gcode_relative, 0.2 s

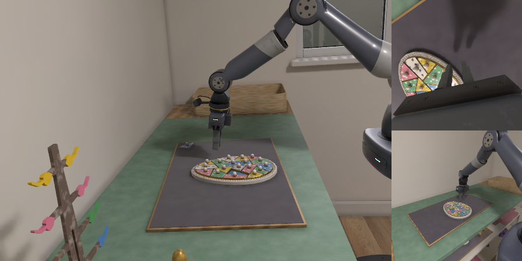R 639 -111 64, 12 -3 -99, -15 -99 1, 24. Base. Camera 582 1128 484, 10 -95 -28, -99 -8 -8

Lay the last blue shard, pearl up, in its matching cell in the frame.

G91 G1 X36.6 Y-44.7 Z0.2 A-0.6 B-3.4 C-3.5 S23.8
